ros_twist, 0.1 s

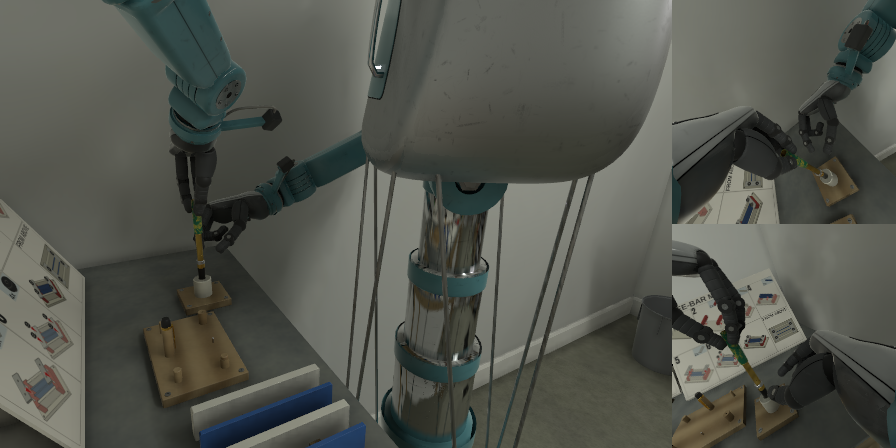R 396 -9 881, 5 89 -46, 100 -6 0, 9, tips 15 30 124, 15 64 125, 7 43 74. L 396 37 967, 6 -4 -100, -65 76 -7, 3, tips 14 -38 124, 24 -54 125, 6 -56 126. Base. Camera 136 626 1157, 7 -94 -33, -100 -9 3

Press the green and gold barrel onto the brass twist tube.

right_twist: {linear: {x: 0.000, y: 0.000, z: 0.000}, angular: {x: 0.00, y: 0.00, z: 0.00}}
right_gripper: {position: 0.009}
right_thumb: {thumb_x: 0.000, thumb_y: 0.000, thumb_z: 0.000}
right_index: {index_x: 0.000, index_y: 0.000, index_z: 0.000}
right_middle: {middle_x: 0.000, middle_y: 0.000, middle_z: 0.000}
left_twist: {linear: {x: 0.002, y: 0.000, z: -0.053}, angular: {x: 0.00, y: 0.00, z: 0.00}}
left_gripper: {position: 0.000}
left_thumb: {thumb_x: 0.000, thumb_y: 0.001, thumb_z: -0.009}
left_index: {index_x: 0.000, index_y: 0.000, index_z: 0.000}
left_middle: {middle_x: 0.000, middle_y: 0.000, middle_z: 0.000}
cmd_vel: {linear: {x: 0.000, y: 0.000}, angular: {z: 0.00}}
